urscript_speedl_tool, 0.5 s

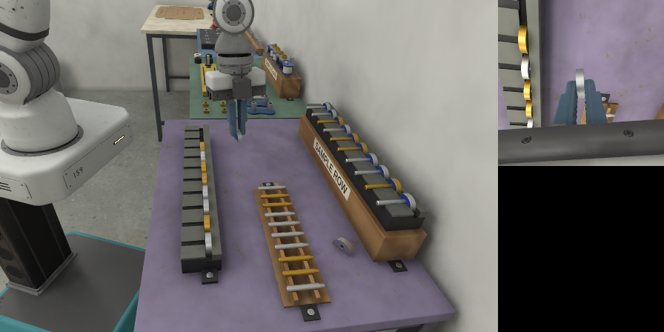R -4 307 581, 8 99 -10, 93 -4 37, 9. Camera 404, 4 57 82, 100 -7 0

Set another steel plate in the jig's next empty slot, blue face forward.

speedl(in_tool([0.146, -0.104, 0.023, 0.12, -0.01, 0.37]), a=5)
rq_move(255)
